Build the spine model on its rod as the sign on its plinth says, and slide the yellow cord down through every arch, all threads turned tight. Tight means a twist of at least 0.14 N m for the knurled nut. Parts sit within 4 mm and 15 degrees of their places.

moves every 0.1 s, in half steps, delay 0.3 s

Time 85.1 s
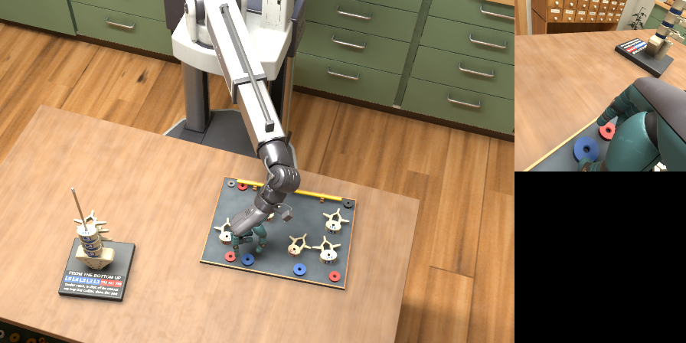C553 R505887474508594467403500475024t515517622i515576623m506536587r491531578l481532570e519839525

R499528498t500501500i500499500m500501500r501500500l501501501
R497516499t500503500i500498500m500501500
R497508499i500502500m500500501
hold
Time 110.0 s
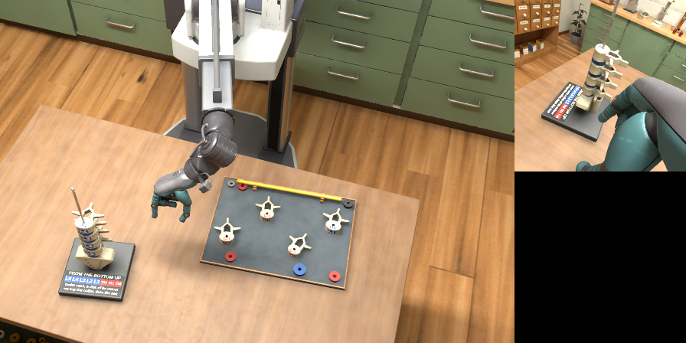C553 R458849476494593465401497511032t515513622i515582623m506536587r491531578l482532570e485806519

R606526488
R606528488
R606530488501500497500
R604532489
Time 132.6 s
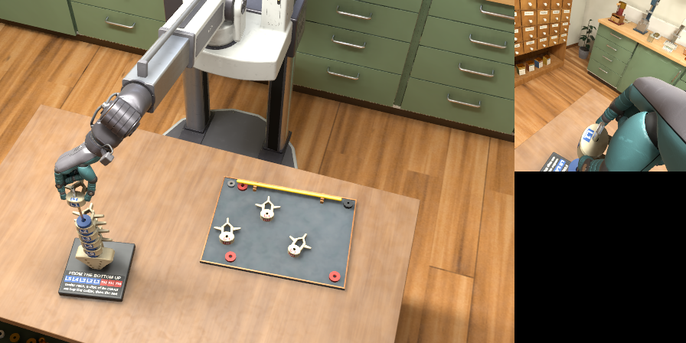C553 R405818468497593464400497502019t515519622i515573623m507532570r492529564l483531556e440780512

R498542501
R497526499
R499512498
hold
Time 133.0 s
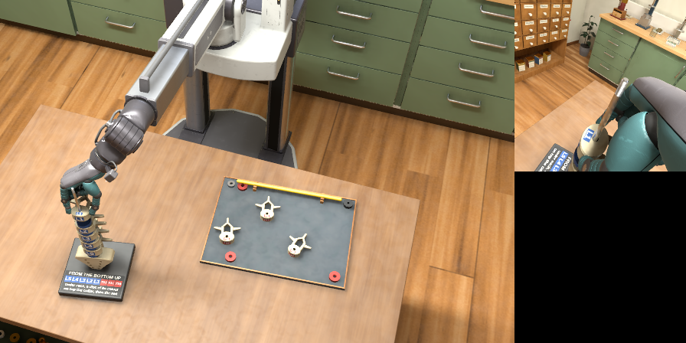C553 R405832468496593464400497502019t515519622i515572623m507532570r492529564l483531556e440792512

R498502501
hold
hold
hold
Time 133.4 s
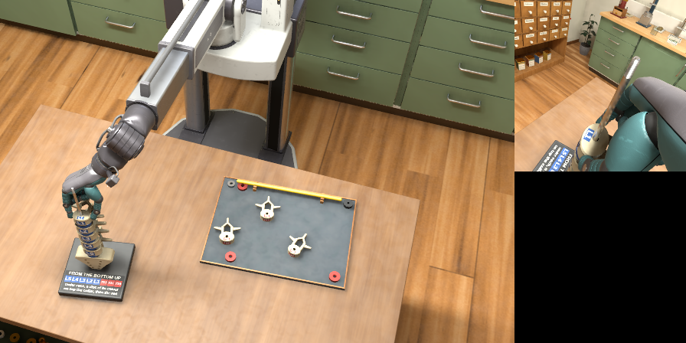C553 R405835468497593464400497502019t515519622i515573623m507532570r492529564l483531556e440795512

Rt500508499i501494499m500500501
Rt500496502i500508500m500500504r499500501l500500502
Rt499484502i500521498m500501506r499500503l501500503
R497502499500498500500t499473500i500526497m500502512r499501509l500500507
Rt500476499i500523496m500502509r500501507l500500510
Ri500513497m499503509r500501505l499502511
Rt500494499m499503506r500501503
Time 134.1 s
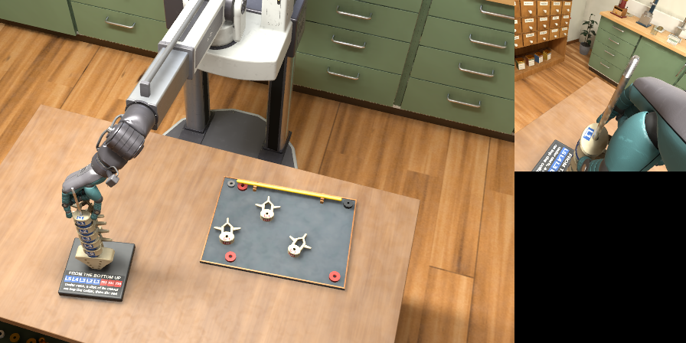C553 R405836468497593464400497502026t515515623i515580623m507532573r492529566l483531557e440795512

Rr500501503
R500498500t500500499i500498501m500501503r499501504l500501503
R498488505t500505500i500495502
R499476514t500508500i500492503
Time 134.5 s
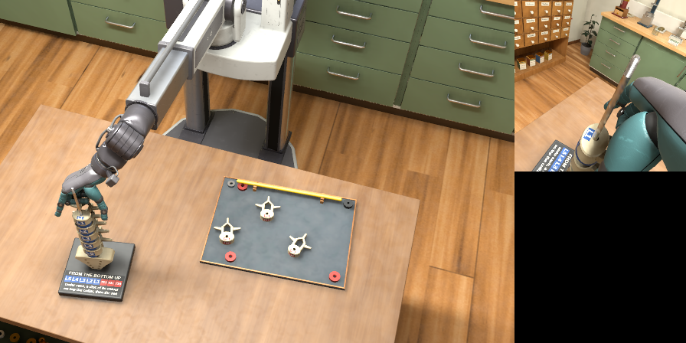C553 R404836468497593464400497501063t515491622i515603619m506536584r492530574l482531568e440796513

R500472537t500510500i500491502
R506474556t500510499i500490499
R538484559t500510493i500490493
R572494546t500511487i500490488
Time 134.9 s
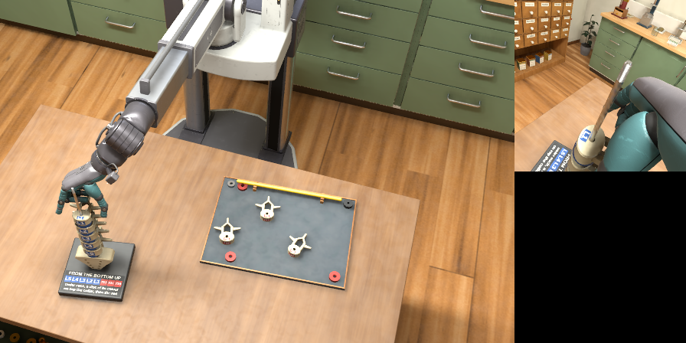C553 R405833469497593464400497501058t515495622i515598620m506537587r491531578l481532570e440794514

R597502525t500510487i501490486
R607508506t501510490i501490490
R609518494t501506495i501496494
R607526490501498497500t501505497i501497498
